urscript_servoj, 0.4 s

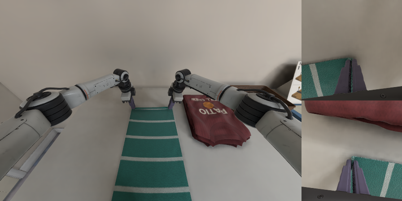R joints 78 15 -84 48 -99 75 -58, 644 -134 829, 13 10 -99, -99 1 -13, 5. L joints 78 13 -85 45 -98 74 -59, 647 123 829, 13 -11 -99, 99 -1 13, 4. Torso joints 355. Base. Head 0 42. Camera 154 0 1330, 74 0 -67, 0 -100 0
servoj([1.3613, 0.2699, -1.4669, 0.8374, -1.7344, 1.3030, -1.0051]) # right
rq_move(244) # right
servoj([1.3699, 0.2256, -1.4823, 0.7812, -1.7149, 1.2962, -1.0347]) # left
rq_move(246) # left
set_torso([0.355])
set_base([0.000, 0.000, 0.0000])
set_head([0.0008, 0.7338])

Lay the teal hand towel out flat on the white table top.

servoj([1.3498, 0.2584, -1.4702, 0.8138, -1.7418, 1.2799, -1.0105]) # right
rq_move(228) # right
servoj([1.3587, 0.2093, -1.4834, 0.7451, -1.7169, 1.2769, -1.0603]) # left
rq_move(228) # left
